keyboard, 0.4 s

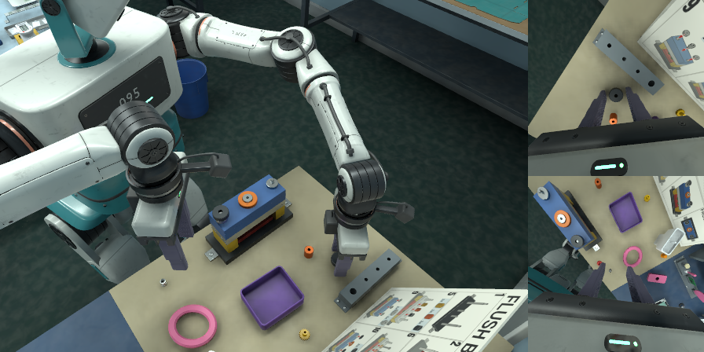R -147 562 318, 0 100 0, -4 0 -100, 50. L 143 731 382, -1 100 0, -4 0 -100, 47. Base. Camera 745, -2 77 64, 100 2 0

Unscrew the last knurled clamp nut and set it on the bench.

R> d7 f4 w14 e14 L> r28
